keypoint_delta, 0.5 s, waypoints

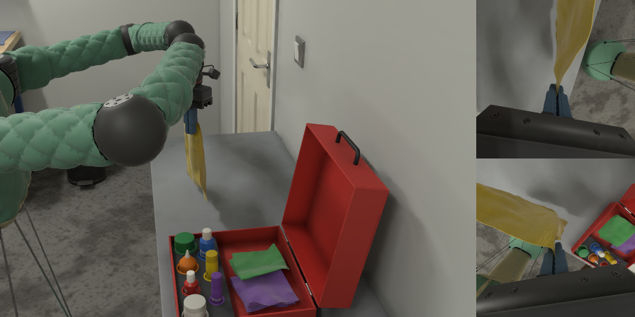R -120 561 1299, 0 100 0, 84 0 -54, 2. L -156 578 1510, 3 100 -8, -98 2 -18, 2. Base. Camera 831, 0 45 90, 100 -1 0

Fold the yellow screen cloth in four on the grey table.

R492510487503501496498501506 L495492488495501522487502517 B500500500
